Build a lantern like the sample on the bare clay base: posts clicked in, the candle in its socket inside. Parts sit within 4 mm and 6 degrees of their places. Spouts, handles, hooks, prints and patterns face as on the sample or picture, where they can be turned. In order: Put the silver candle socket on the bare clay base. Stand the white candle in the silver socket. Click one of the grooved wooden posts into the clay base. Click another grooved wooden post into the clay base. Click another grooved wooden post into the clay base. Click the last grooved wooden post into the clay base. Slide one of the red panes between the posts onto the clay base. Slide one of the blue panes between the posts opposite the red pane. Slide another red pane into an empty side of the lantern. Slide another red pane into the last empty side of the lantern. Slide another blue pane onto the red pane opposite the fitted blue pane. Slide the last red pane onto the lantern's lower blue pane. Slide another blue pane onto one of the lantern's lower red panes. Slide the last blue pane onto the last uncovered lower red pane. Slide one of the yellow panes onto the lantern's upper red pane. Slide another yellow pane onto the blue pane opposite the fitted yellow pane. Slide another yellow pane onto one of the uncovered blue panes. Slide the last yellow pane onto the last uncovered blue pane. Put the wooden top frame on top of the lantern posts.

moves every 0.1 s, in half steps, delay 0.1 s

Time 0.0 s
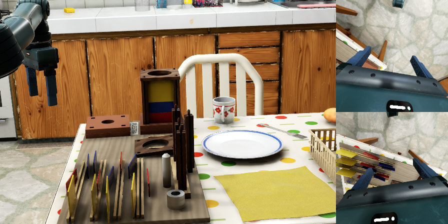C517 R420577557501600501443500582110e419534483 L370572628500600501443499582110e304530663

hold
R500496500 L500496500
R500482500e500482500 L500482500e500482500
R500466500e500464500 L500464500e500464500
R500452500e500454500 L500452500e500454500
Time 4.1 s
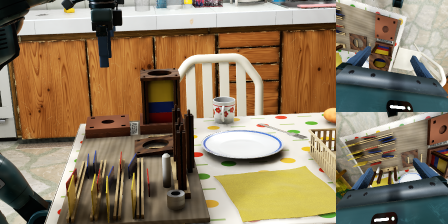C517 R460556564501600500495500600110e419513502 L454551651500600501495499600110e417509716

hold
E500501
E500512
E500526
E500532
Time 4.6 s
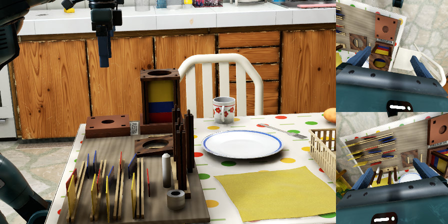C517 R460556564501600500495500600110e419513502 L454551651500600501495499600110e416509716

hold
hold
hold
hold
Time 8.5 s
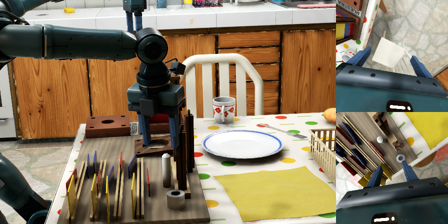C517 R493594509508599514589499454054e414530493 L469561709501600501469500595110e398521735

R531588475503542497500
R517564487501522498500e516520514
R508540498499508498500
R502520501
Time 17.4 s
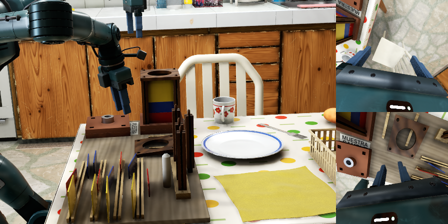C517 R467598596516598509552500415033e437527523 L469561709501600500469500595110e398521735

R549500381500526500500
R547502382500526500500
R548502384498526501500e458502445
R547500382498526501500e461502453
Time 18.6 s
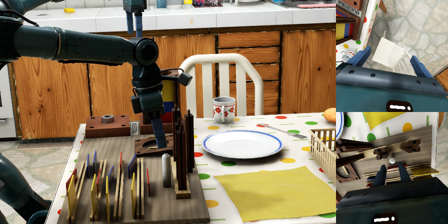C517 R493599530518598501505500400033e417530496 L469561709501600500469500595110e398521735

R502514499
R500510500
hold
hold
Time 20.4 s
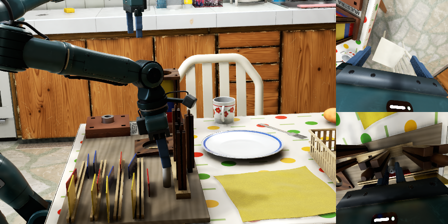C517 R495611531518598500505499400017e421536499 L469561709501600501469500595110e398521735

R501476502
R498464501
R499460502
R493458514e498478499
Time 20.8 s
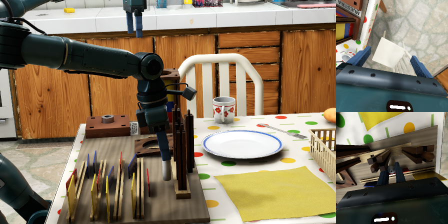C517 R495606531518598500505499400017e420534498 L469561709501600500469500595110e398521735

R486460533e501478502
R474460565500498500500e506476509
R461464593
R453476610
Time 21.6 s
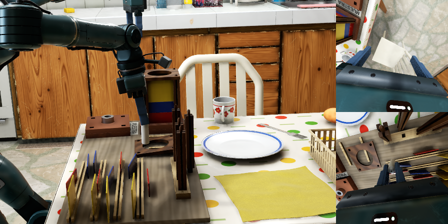C517 R481595565518598501506499400017e426527505 L469561709501600501469500595110e399521735

R450500617e543490567
R450500617e543496576
R450500617502498499500e540496582
R450502617e536494590
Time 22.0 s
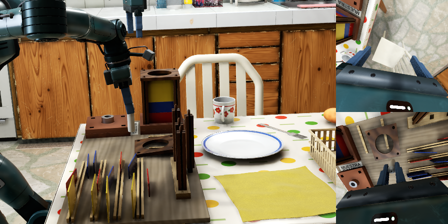C517 R470595591518598501507499400017e435525519 L469561709501600501469500595110e398521735

R451500619
R451500619501498502500
R450500617
R452500614
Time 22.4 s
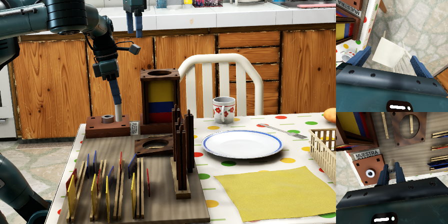C517 R459596616517598501509500400017e442524540 L469561709501600501469500595110e398521735

R453500610502498499500
R462500591
R473502563
R488508532
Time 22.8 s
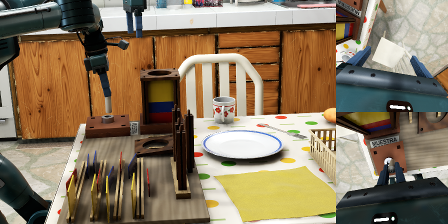C517 R450596637517598502510500400017e443526561 L469561709501600501469500595110e398521735

R497512511
R500514500
R499512498
hold
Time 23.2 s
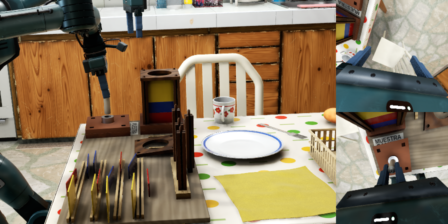C517 R449598640517598502510501400017e443527565 L469561709501600501469500595110e398521735

R500502500
hold
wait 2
R499504498499500498500
R501506498
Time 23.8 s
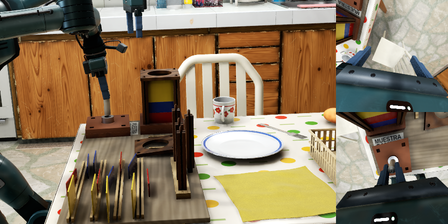C517 R449599640518598502510501400017e443528565 L469561709501600500469500595110e398521735

R500510500
R500510500
R500512500
R500510500
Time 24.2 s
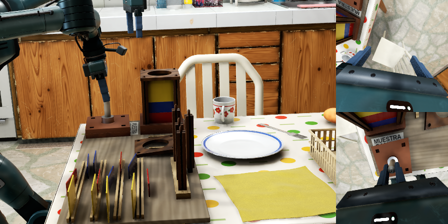C517 R449601639518598502510500400017e443528566 L469561709501600500469500595110e398521735

R502514499
R502516499
R501518498
R501522498
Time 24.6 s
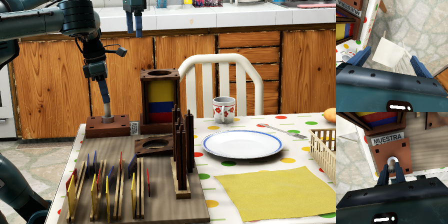C517 R449602640518598502510500400017e443529566 L469561708501600501469500595110e398521735

R501524498
R502524499
R502524499
R501524498
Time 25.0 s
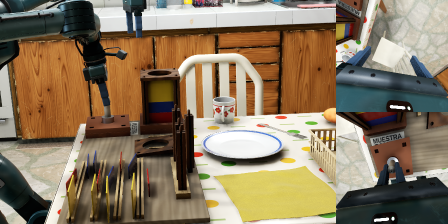C517 R449604640518598502510500400017e443530566 L469561708501600501469500595110e398521735

R501524498
R501524498
R502526499
R501532498
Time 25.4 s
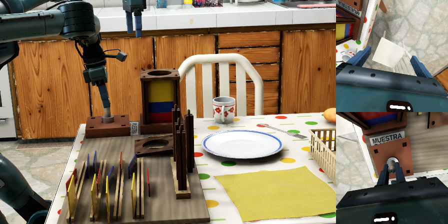C517 R449605639519598502510500400017e443531566 L468561708501600501469500595110e398521735

R501536498e500510506
R501542498
R501546498
R502502501
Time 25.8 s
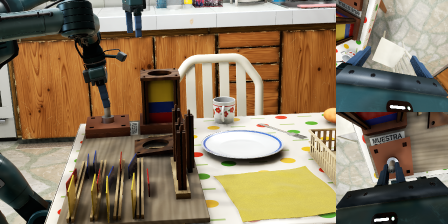C517 R449605640519598502510500400017e443530567 L468561708501600501469500595110e398521735

R502502499
hold
hold
hold
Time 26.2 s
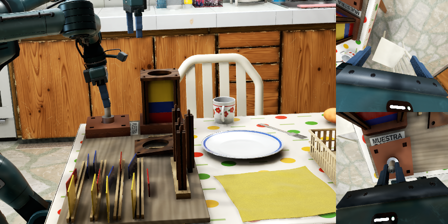C517 R449605640518598502510500400017e443530567 L469561709501600501469500595110e398521735

hold
R499500498500500500514
R499496498
R502476499
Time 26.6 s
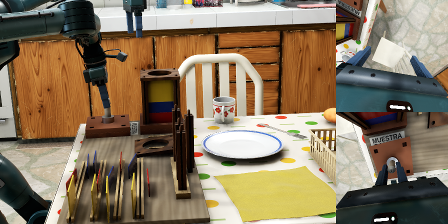C517 R449605639518598502510500400028e443530567 L469561709501600500469500595110e398521735

R502452499
R506420492499496502500
R515396477499486502500
R534400450499470504500
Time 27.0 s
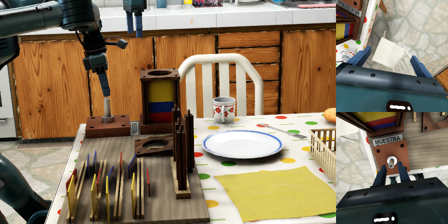C517 R450593638517598502512500401031e443525565 L469561709501600500469500595110e398521735

R554424422499454504503
R568460404498444507500
R572486396496440507500
R575500391496438507500
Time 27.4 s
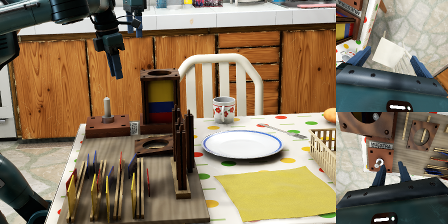C517 R462579621513599506545500410034e442519547 L469561708501600500469500595110e398521735

R574502389495436505500
R574502389495436503500
R573502392493436504500
R575500391493436504500
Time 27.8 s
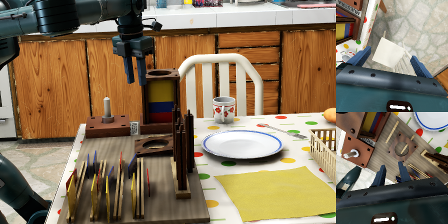C517 R478579597506600507579499439034e439524529 L469561709501600500469500595110e398521735

R574500389493436504500
R574500389492436502500
R571500394492438500500
R561500411494450500500
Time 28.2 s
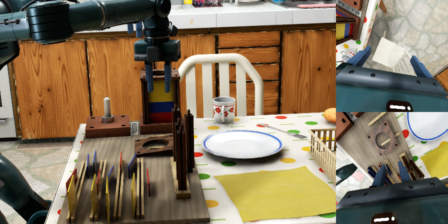C517 R493579574501600503598500481034e437526523 L469561709501600500469500595110e398521735

R545500436496462499500
R524506467496478499500
R509512487
R502516499500498500500
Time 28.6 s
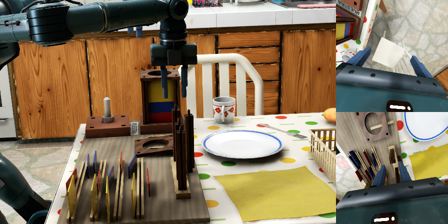C517 R501580562500600500600500504034e437527523 L469561709501600501469500595110e398521735

R500514500
R500508500500500500500
hold
hold
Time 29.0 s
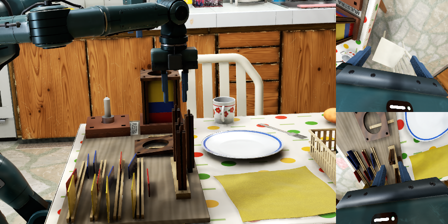C517 R501582562500600500600500504034e437529523 L469561709501600501469500595110e398521735

hold
R501514502e501496502
R501532504499502498500e497506497
R501550504
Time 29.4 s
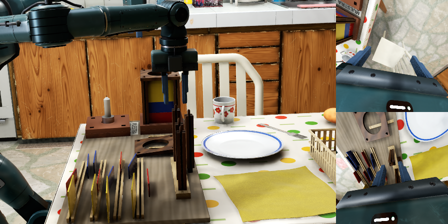C517 R501584562501600500600499504034e437528523 L469561709501600500469500595110e398521735

R500564500
R500562500
R500552500
R500532500
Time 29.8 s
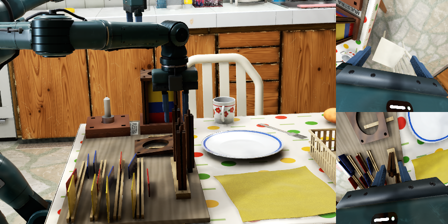C517 R501596562501600499600499503034e437534523 L469561709501600501469500595110e398521735

R500516500502500499466
R500504500
R500500500500500500500
R500500500
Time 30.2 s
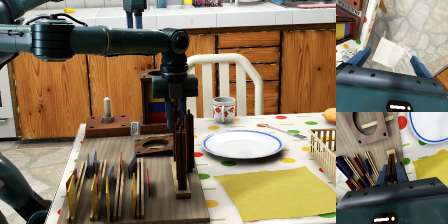C517 R501600562501600500600499503019e437536523 L469561709501600501469500595110e398521735

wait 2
R500496500
R500480500
R498462501
R497446503
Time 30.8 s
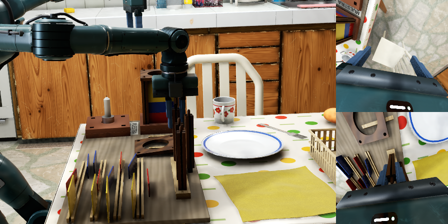C517 R501598562501600500600499503018e438535523 L469561709501600501469500595110e398521735

R490444509
R469464531
R444488556
R430498581500498500500
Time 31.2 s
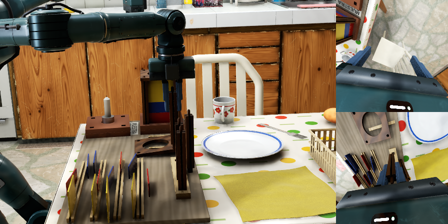C517 R498588565501600500600499503018e437530522 L469561709501600501469500595110e398521735

R426500596
R430500610501496502500
R435500614e521490556
R442500617
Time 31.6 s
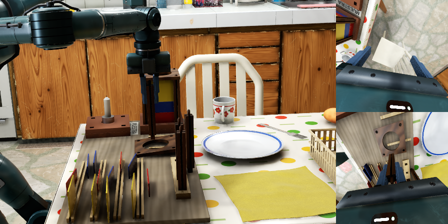C517 R484588585502600500600498505018e438530525 L469561709501600501469500595110e398521735

R447500620500498500500
R451500620
R454502622502498499500
R459502625502498499500
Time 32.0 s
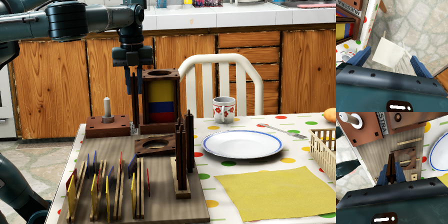C517 R472588610501600499600499506018e443528542 L469561709501600501469500595110e398521735

R463500626
R465500625500498500500
R467500618500496500500
R474500598
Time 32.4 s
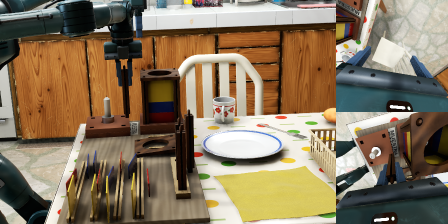C517 R464588637501600500600499508018e443529565 L469561709501600501469500595110e398521735

R484500571
R493506537
R499512513
R502514501
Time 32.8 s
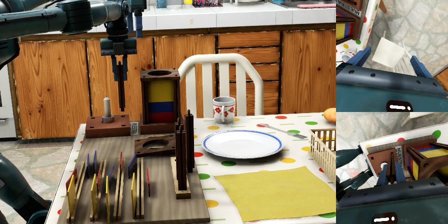C517 R459589653501600500600499509018e439530581 L469561709501600501469500595110e398521735

R502512499
R500508500
hold
hold
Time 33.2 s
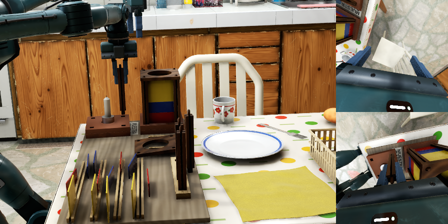C517 R460591653501600500600499509018e439532581 L469561709501600501469500595110e398521735

hold
R499500496
R498502492502498499500
R498504492
R499508496
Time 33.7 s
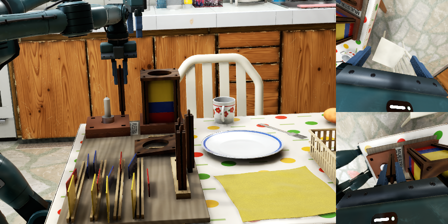C517 R460591652501600500600499510018e440532580 L469561709501600500469500595110e398521735

R500510500
R500512500
R500512500
R498512501
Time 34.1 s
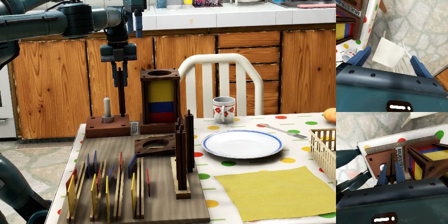C517 R460593652501600501600499510018e440533579 L469561709501600500469500595110e398521735

R498510501
R500510500
R500512500
R500512500
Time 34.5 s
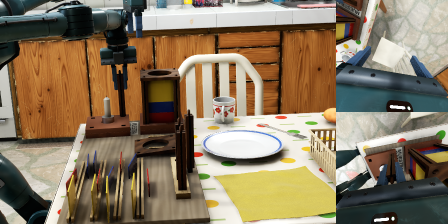C517 R459596652502600501599498510018e440534579 L469561709501600500469500595110e398521735

R500516500
R498520501
R498524501
R498530501
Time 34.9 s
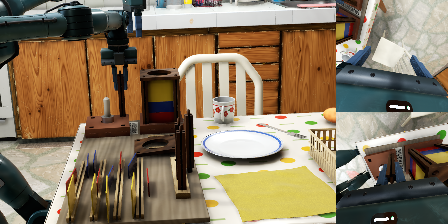C517 R460596652501600501600499510018e440534580 L469561708501600501469500595110e398521735

R500502500500500500500
hold
hold
hold
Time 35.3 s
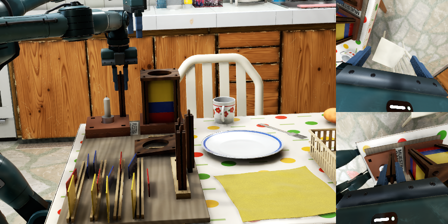C517 R460596652500600500600500510018e440534580 L469562709500600500469500595110e398521735

hold
hold
R500500500500500500513
R500494500
